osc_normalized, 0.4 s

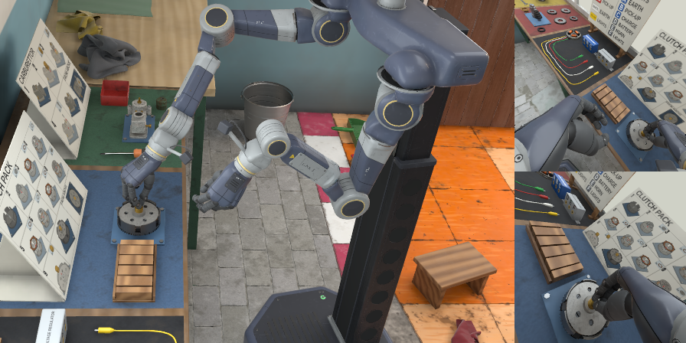R 618 -49 84, 1 1 -100, 95 33 1, 0, tips 14 42 124, 23 51 124, 6 48 124, -10 40 62, -21 39 56. L 495 117 224, 31 -64 -70, -56 -72 41, 13, tips 15 -33 124, 24 -61 125, 7 -61 125, -10 -41 66, -22 -39 59. Base. Camera 851 1349 1233, -30 -75 -59, -95 30 10

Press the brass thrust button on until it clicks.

[0.000, 0.004, 0.060, 0.000, 0.000, 0.000, 0.99, -0.004, -0.042, 0.023, 0.001, 0.017, 0.008, 0.002, 0.020, 0.010, -0.006, -0.001, 0.000, 0.000, 0.001, -0.007, 0.004, 0.000, -0.002, 0.000, 0.000, 0.000, 0.73, 0.000, 0.000, 0.000, 0.000, 0.000, 0.000, 0.000, 0.000, 0.000, 0.000, 0.000, 0.000, 0.000, 0.000, 0.000, 0.000, 0.000, 0.000]
